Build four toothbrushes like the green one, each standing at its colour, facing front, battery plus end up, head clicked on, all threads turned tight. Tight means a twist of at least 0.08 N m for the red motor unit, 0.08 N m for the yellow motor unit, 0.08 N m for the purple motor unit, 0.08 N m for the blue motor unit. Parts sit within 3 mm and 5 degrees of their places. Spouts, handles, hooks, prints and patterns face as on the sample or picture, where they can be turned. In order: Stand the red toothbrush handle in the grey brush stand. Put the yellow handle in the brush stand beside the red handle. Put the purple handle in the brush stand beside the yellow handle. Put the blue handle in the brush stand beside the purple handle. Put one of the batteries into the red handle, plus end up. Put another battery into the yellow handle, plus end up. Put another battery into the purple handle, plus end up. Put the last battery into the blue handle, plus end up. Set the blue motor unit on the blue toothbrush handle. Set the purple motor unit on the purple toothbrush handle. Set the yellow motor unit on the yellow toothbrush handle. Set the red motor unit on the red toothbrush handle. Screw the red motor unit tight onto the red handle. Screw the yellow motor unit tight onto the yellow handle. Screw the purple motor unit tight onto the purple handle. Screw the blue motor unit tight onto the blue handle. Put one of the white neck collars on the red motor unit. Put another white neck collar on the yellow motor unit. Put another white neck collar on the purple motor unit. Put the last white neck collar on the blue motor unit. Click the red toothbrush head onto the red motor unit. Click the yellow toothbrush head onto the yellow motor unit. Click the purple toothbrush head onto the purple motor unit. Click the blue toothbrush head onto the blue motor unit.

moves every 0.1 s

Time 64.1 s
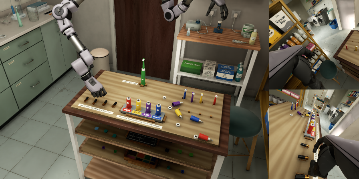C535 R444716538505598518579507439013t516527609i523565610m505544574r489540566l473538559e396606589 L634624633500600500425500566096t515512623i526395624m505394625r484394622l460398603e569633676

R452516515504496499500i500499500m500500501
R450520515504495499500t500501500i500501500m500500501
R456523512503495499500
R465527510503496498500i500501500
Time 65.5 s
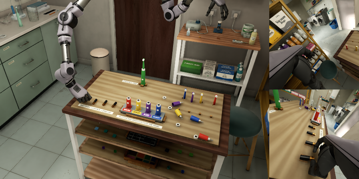C535 R420730545506597525584509447012t516527609i523565610m505544574r489540566l473538559e403614586 L634624633500600500425500566096t515512623i526395624m505394625r484394622l460398603e569633676

hold
R500505499500501500500
R501511498t500502500i500498500
R501513499500501499500t500505500i500495500
R501511500
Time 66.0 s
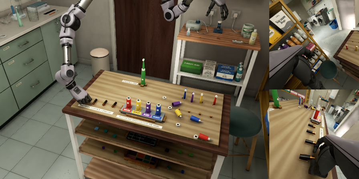C535 R421734545507597525583508446009t516530609i522563610m505544574r489540566l473538559e408618585 L634624633500600500425500566096t515512623i526395624m505394625r484394622l460398603e569633676

R500508500i500495500
R501506500t500502500i500495500
R500504500t500497500i500495500
Ri500495500
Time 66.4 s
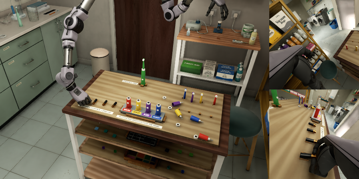C535 R421736545507597525583508445004t516531609i522557610m505544574r489540566l473538559e412620584 L634624633500600500425500566096t515512623i526395624m505394625r484394622l460398603e569633676

Rt501506497i500495497m500500499r500500499l500500499
Rt501514494i499491494m500500497r500500497l500500497
Rt502519491i499487491
Rt502517492m500500497r500500497l500500498
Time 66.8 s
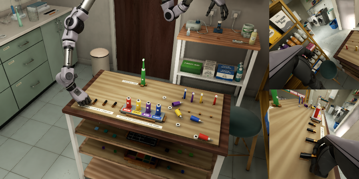C535 R421736545507597525583508445001t515533607i522555608m505544571r489540563l473538557e412620584 L634624633500600500425500566096t515512623i526395624m505394625r484394622l460398603e569633676

Rt503517493i499486492m500500497r500500497l500500498
Rt504516493m500500497l500500498
R499499501m500500497r500500497l500500498
R499491500m500500497l500501498
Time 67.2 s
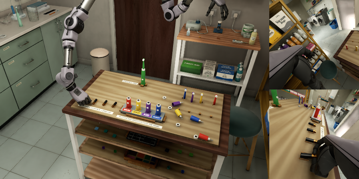C535 R421736545507597525583508445001t514534608i522556609m505544568r489540560l473538554e412620584 L634624633500600500425500566096t515512623i526395624m505394625r484394622l460398603e569633676

R501483500499499501500i499485491m500500497r500501497l500501498
R508482497497495506500
R518486495494491510500m500501497l500501498
R526490493491490511500r500501499
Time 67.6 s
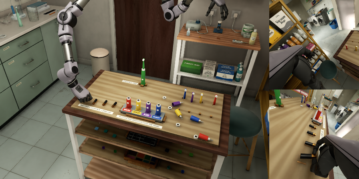C535 R423730544497598521586513451001t514534608i522555609m505544564r488541557l472539552e401613588 L634624633500600500425500566096t515512623i526395624m505394625r484394622l460398603e569633676

R528491492489491510500
R530491493488492510500
R531490493487492510500
R532488495485493509500
